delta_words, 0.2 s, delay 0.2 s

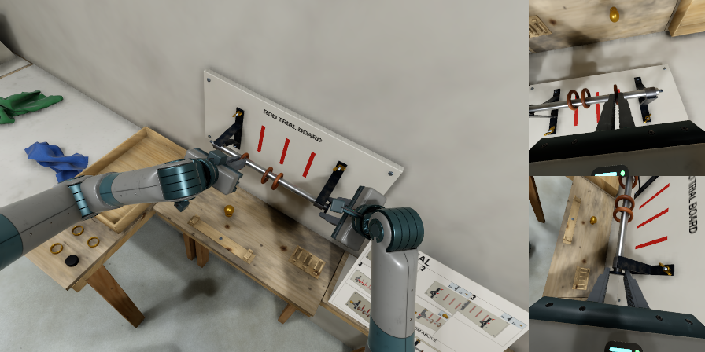R 255 632 396, -12 78 61, 45 -50 74, 33. L 15 620 514, 43 57 70, -85 0 53, 8. Base. Camera 951, 11 79 60, 99 -14 0

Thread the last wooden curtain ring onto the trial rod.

R down 1 tipaway 0 close 10 L down 2 open 13 B500500500
